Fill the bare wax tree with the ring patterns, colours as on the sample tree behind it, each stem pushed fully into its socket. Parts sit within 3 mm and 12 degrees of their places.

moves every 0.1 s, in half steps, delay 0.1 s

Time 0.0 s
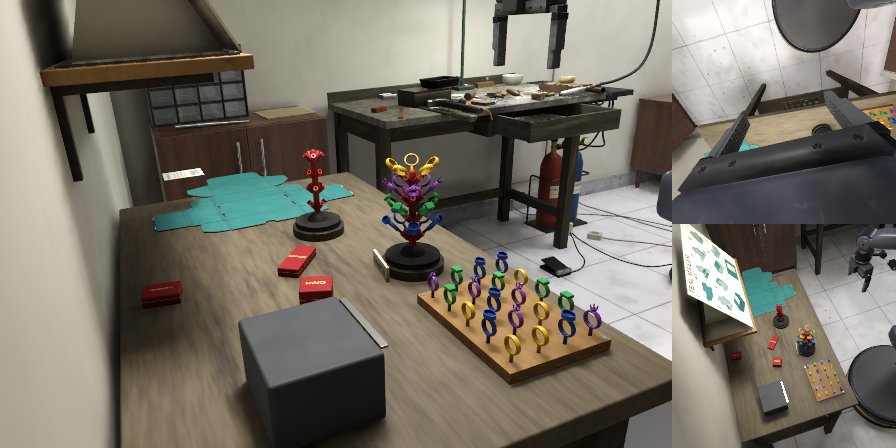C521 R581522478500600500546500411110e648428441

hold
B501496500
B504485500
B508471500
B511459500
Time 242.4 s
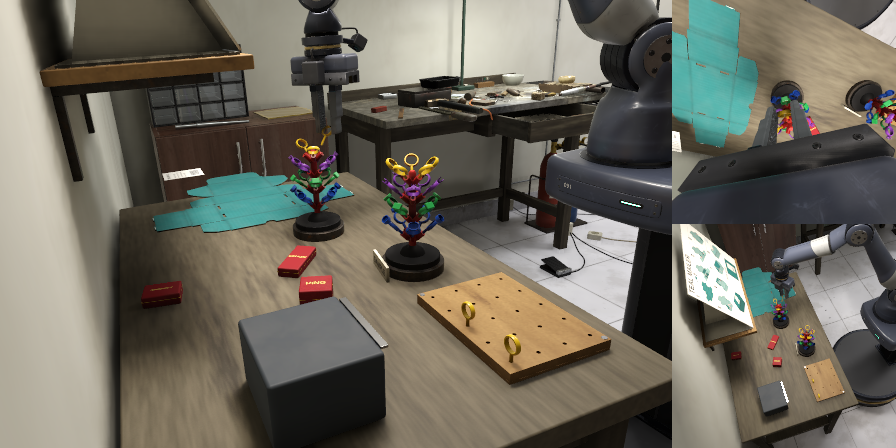C521 R496545476501600498586498448021e570448473

hold
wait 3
R502498498
hold
hold
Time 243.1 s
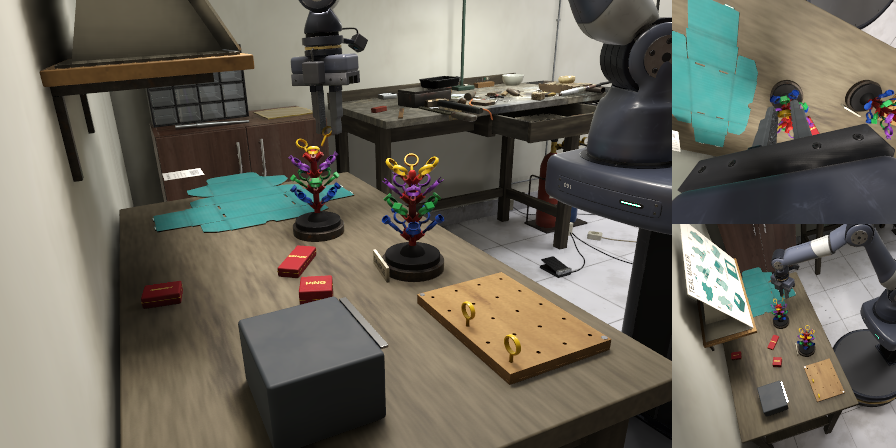C521 R496545476501600498586498448021e570448473

R502500500
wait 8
R498502500
R494506497
R494506495
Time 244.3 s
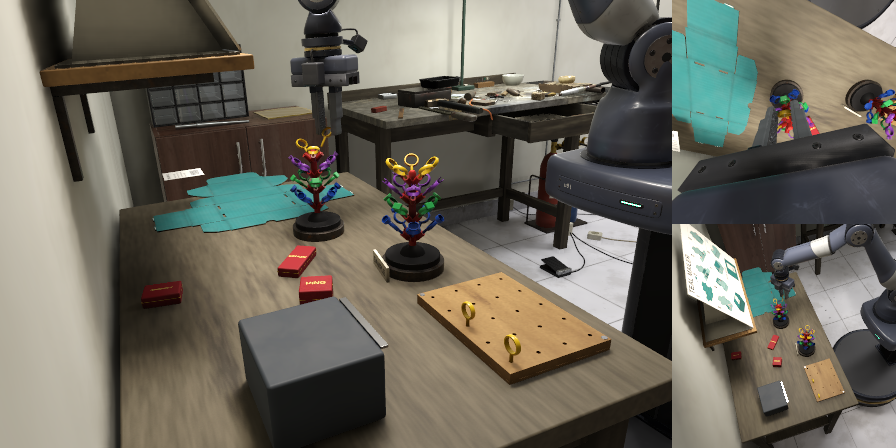C521 R495546476501600498586498448021e570448473

R496504496
R498504496
R498504496
R498504496
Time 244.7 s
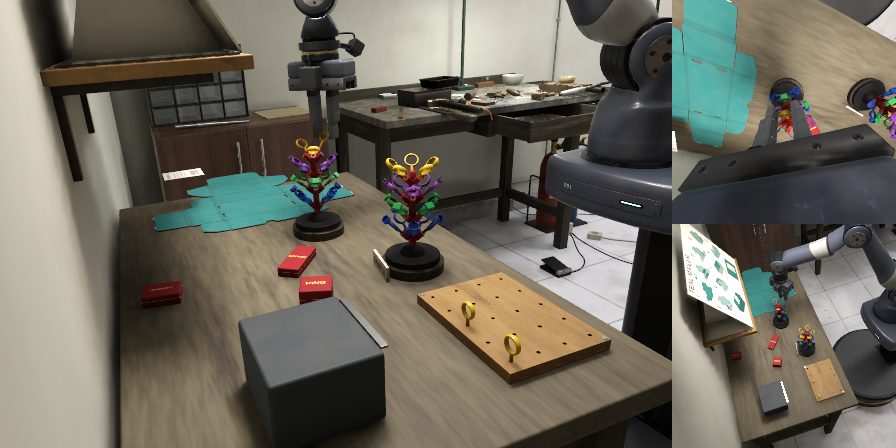C521 R494547475501600498586498449021e569449473

R498504496
hold
hold
hold
R500502498
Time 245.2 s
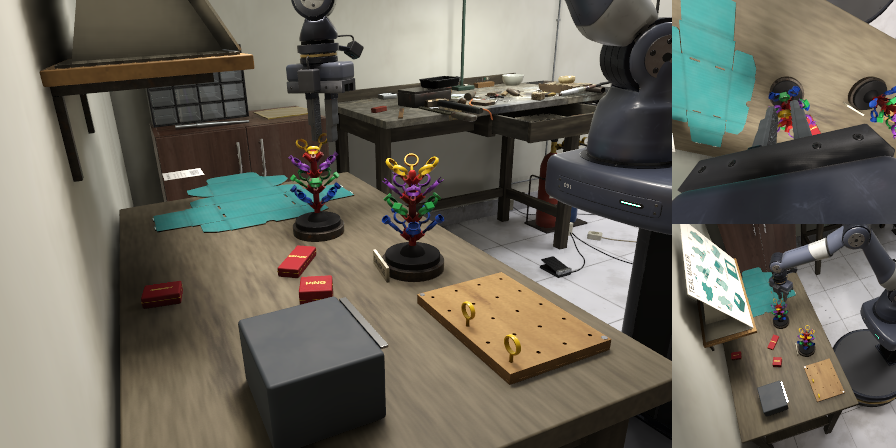C521 R494548474501600498586498448021e568450472

R498506496
R497506494
R499504494
R500502496
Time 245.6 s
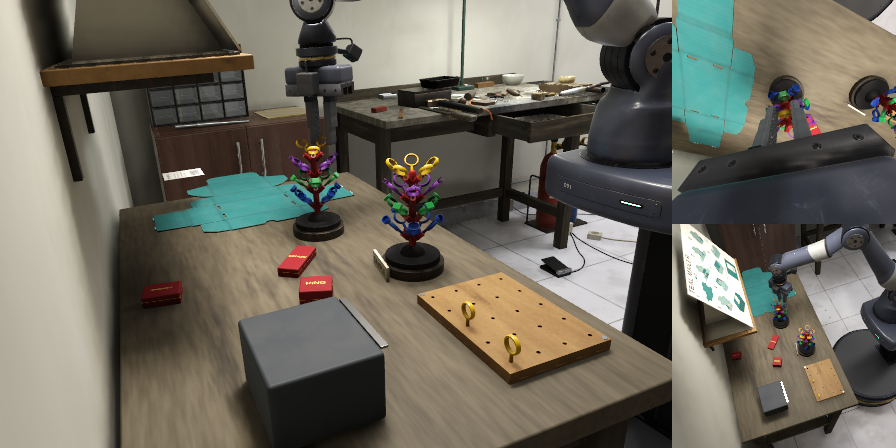C521 R493549473501600498586498448021e567451472

R500502498
hold
hold
hold
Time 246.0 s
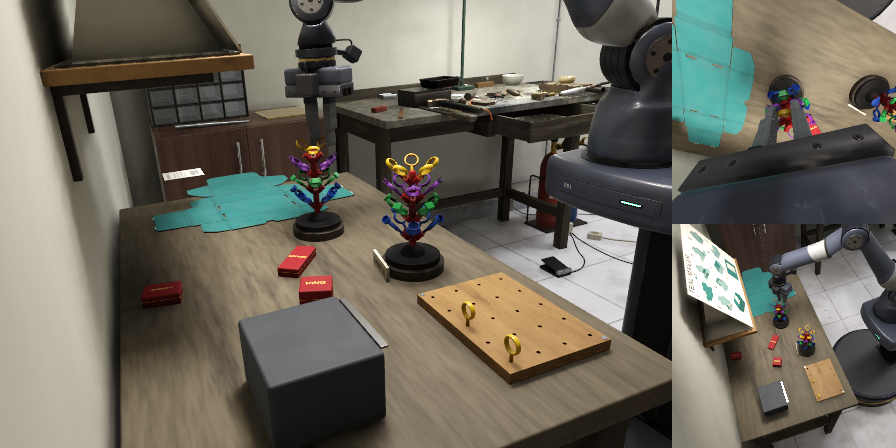C521 R493550473501600498586498448021e567451472

R502500500500502500506
hold
hold
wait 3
R503482506
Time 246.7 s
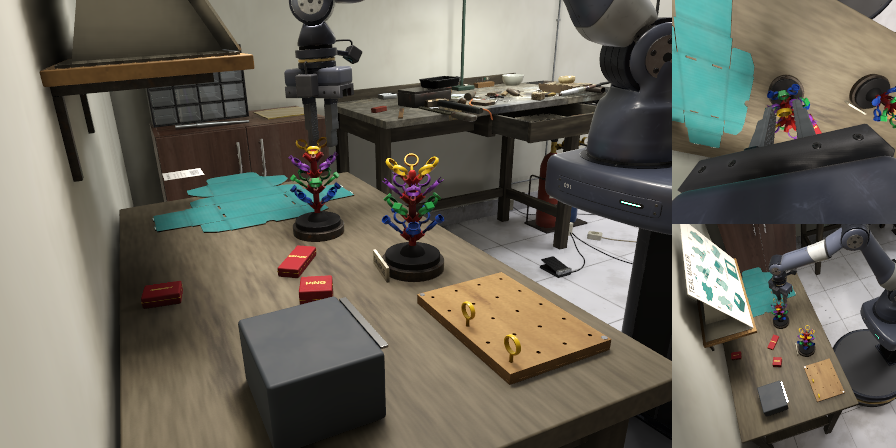C521 R493550472501600498585498448027e567451472

R509466509500498502500
R514458505500494502500
R519458494500488504500
R526464464497470510500
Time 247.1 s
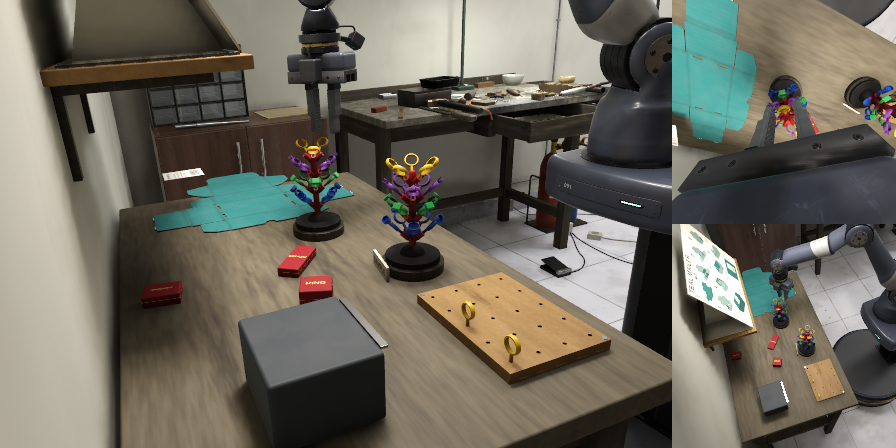C521 R495543473500600498587499450027e570448472

R535472431497452514500
R542476404498438520500
R547480388500428524500
R550486380503426526500
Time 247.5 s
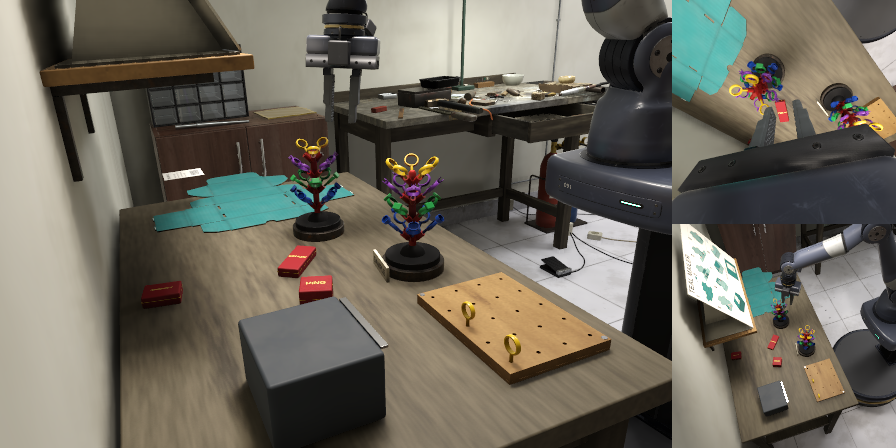C521 R502537457489599494599510487027e582440467

R551492374505426529500
R550498376507428529500
R551504374511428529500
R548510376515432530500
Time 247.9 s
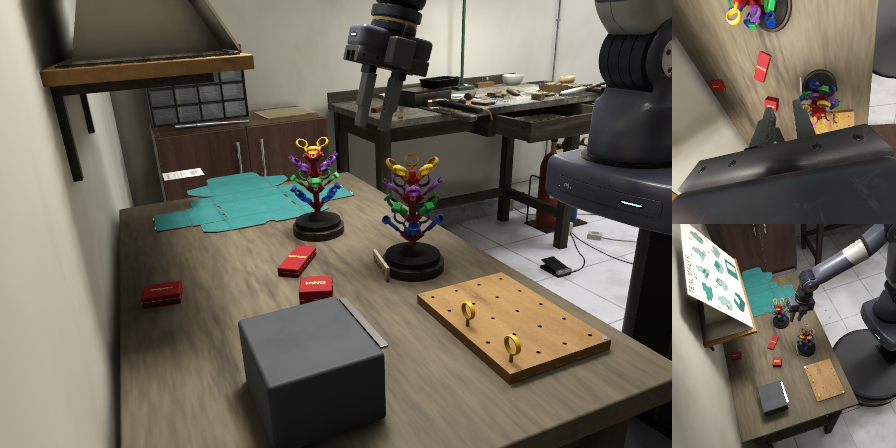C521 R514536430473596489586529542027e595434460

R548518378515434532500
R546528380517434532500
R546536382521436532500
R544544384523440532500
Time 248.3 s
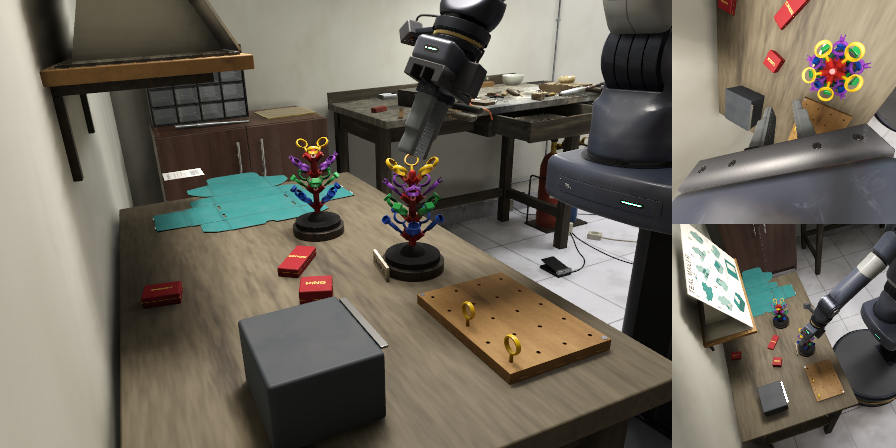C521 R524541403458589483545537581027e601433452

R541548393523444530500
R536550405521450528500
R533552411521454528500
R533556415523456528500
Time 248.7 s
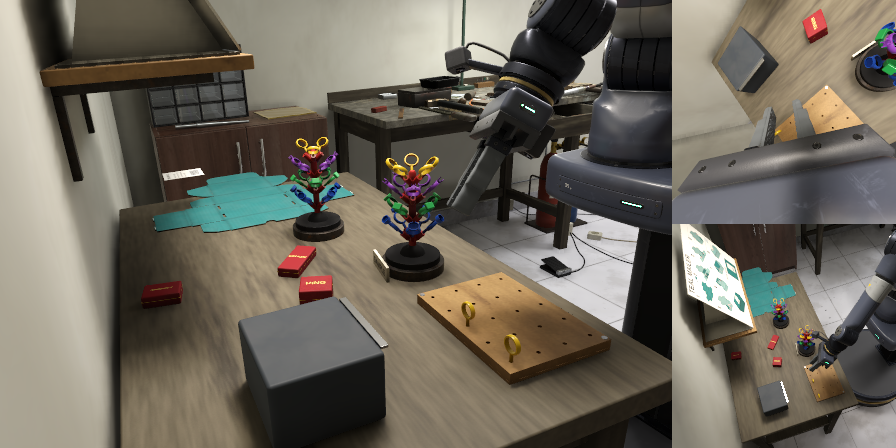C521 R533552380446581479501526597027e600438437

R533564413525456531500
R530564425524462526500
R522556444518472520500
R513544467511482513500
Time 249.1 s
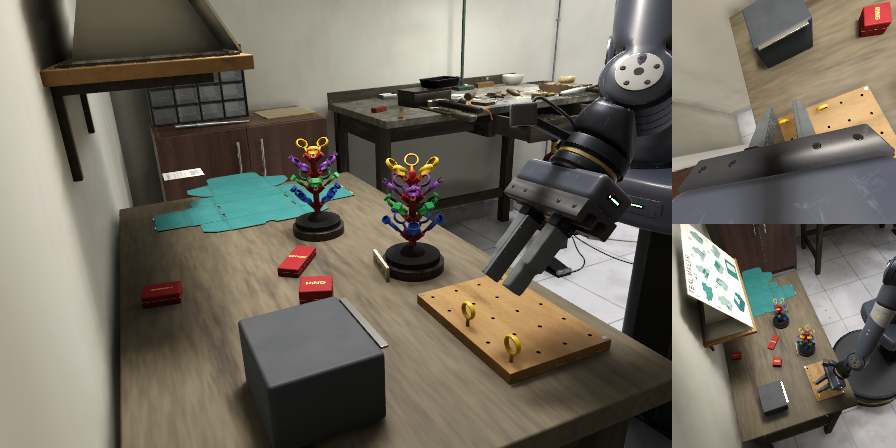C521 R540565363437574475469505595027e599449419

R506534484505490507500
R500522496
R500512502
hold
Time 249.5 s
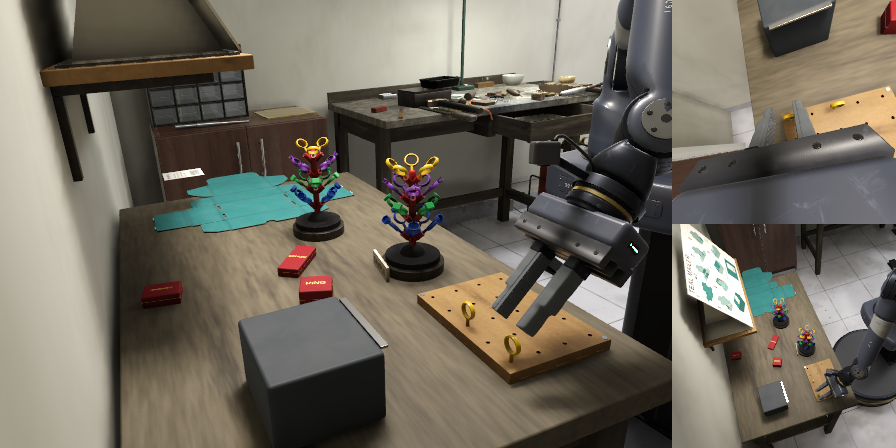C521 R541572359436572474462500593027e598455411

hold
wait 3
R498498504
hold
R500498504
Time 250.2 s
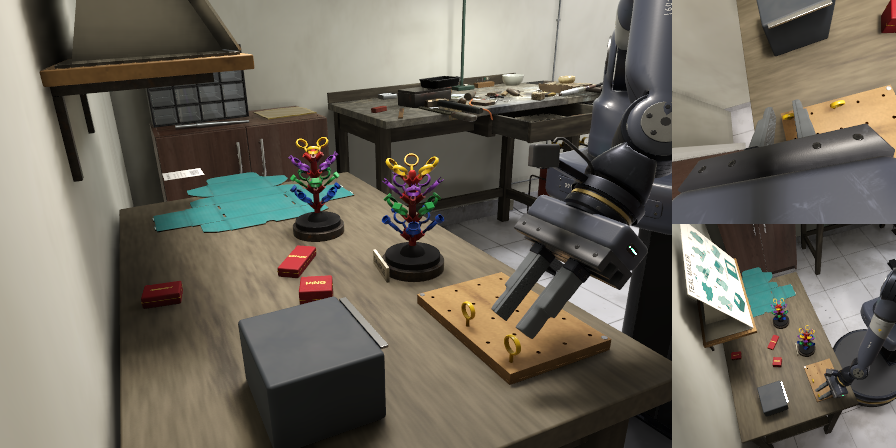C521 R541573360436572474463500593027e597456411

hold
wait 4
R500506502
R500512502
R500518502
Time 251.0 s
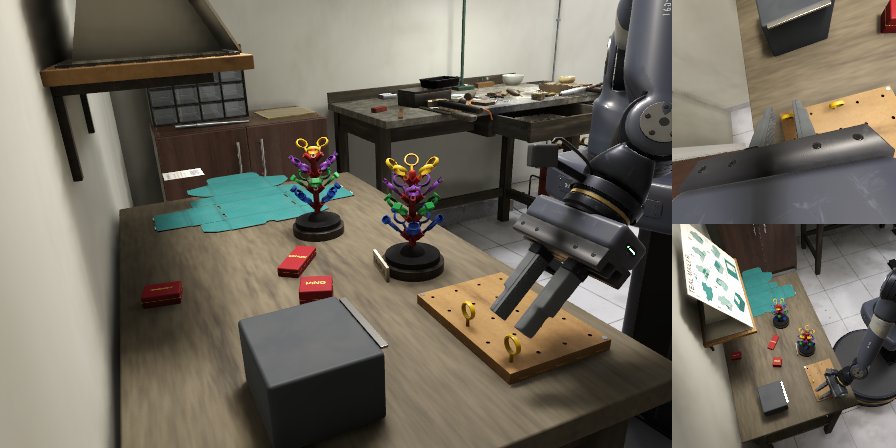C521 R541573360436572474463500593027e597456411

R500522502
R500522502
R500516502
R502508502
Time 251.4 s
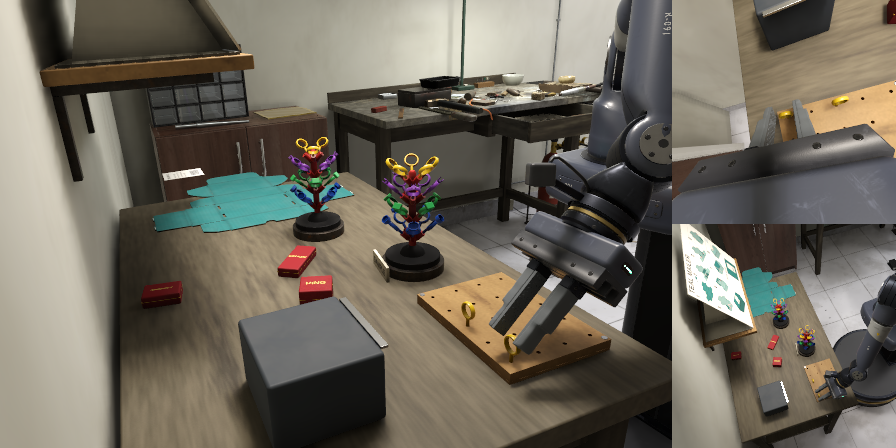C521 R541578360436572474463500593027e596459408

R502504502
hold
R500500502
R500498502500500500493
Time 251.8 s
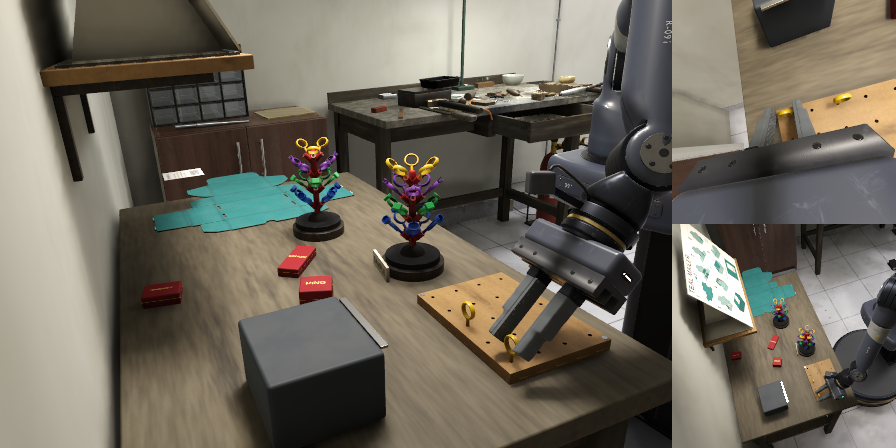C521 R541580360436572474463500593027e595461407

hold
hold
hold
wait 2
R502480502
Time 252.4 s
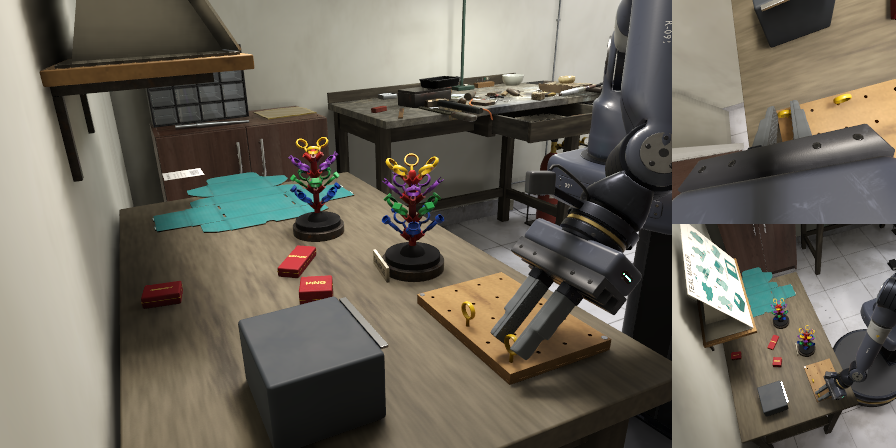C521 R541579360436572474463500593021e595461407

R502458504
R499438508496504498500
R494424518491512493500
R484418541476532484500
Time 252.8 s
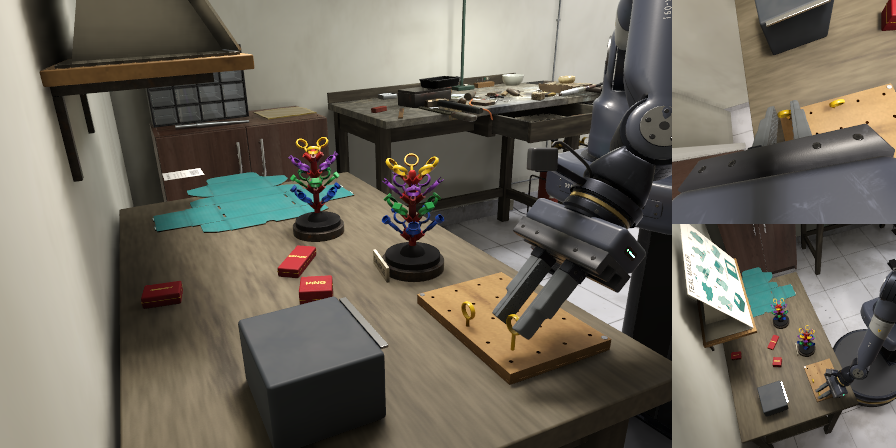C521 R541572360436572474464501593021e597455412

R476418564461554472500
R470424581453568465500
R469432591450576461500
R468444595452578461500
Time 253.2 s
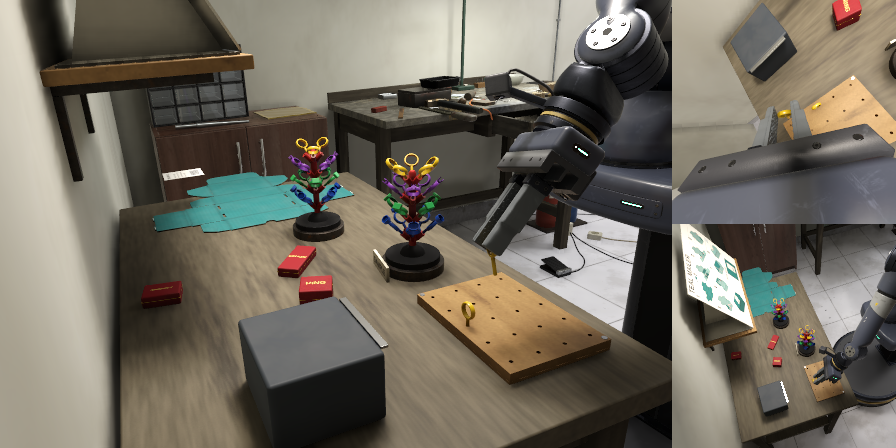C521 R536554372441578477502529596021e600442429

R466450597456582461500
R466458599460584462500
R466466601462588462500
R463470607464592462500
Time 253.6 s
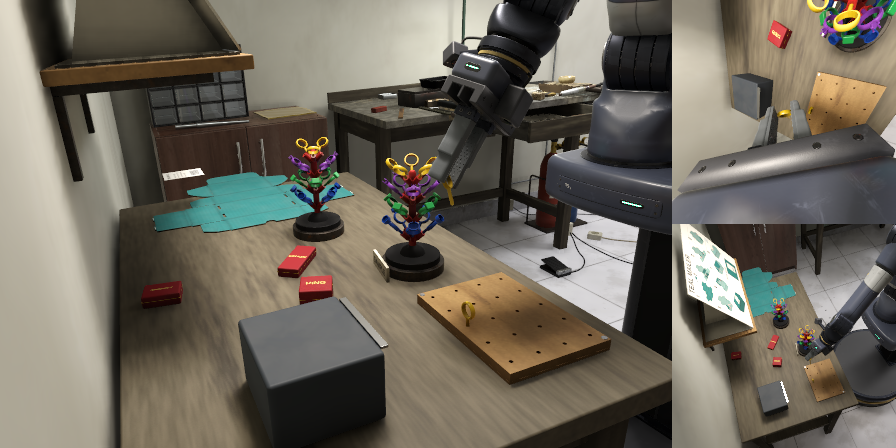C521 R528543393452586482563548561021e602435445

R465478605467592465500
R465484607469596465500
R465490605475596467500
R464494603479598470500
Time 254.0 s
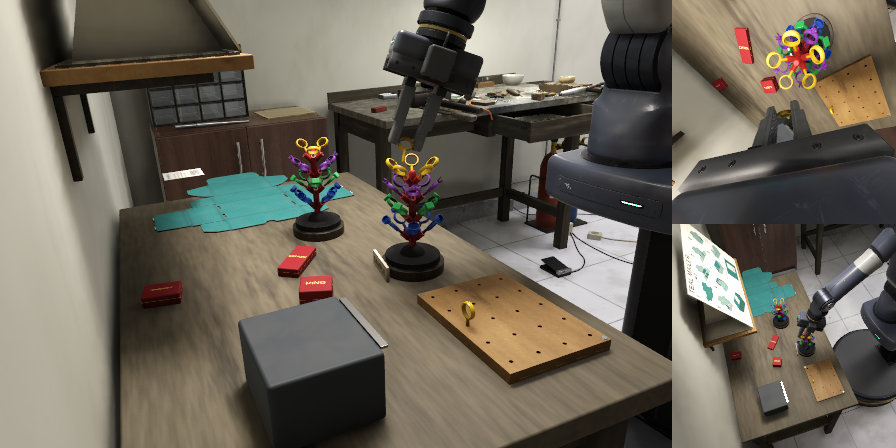C521 R520538416467593487594532491021e600433455

R464498601483598470500
R466504597487598473500
R466508595490600477500
R467512591494600479500
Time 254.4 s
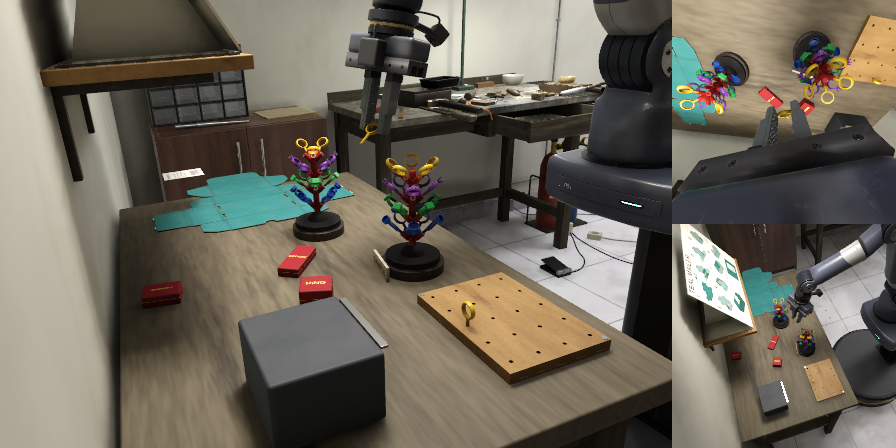C521 R512538438482598493566507425021e592435460

R467516587496600480500
R471518573500588484500
R476518560501570488500
R480518540501546492500
